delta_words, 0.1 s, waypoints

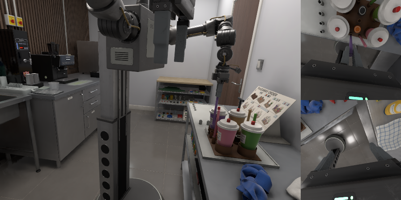R 40 2 321, 0 100 0, -40 0 -92, 110. L 375 192 859, -1 100 0, -15 0 -99, 11. Base. Camera 463, 1 27 96, 100 -5 0

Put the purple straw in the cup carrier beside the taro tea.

R left 1 near 1 L down 30 away 1 tipaway 0 close 4 B500500501
